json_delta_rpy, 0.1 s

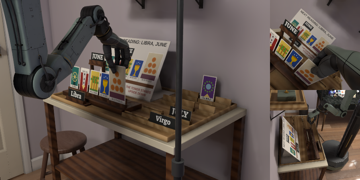R 413 295 1008, 4 4 -100, 83 55 6, 0, tips 20 47 149, 27 66 150, 6 63 150, -16 61 145. Base. Camera 93 -927 1272, 30 91 -27, 95 -32 -3

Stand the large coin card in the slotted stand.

{"arm": {"thumb": {"thumb_x": 0.2, "thumb_y": -1.5, "thumb_z": 0.3}, "index": {"index_x": 0.0, "index_y": 1.2, "index_z": 0.2}, "middle": {"middle_x": 0.0, "middle_y": 1.0, "middle_z": 0.2}}}
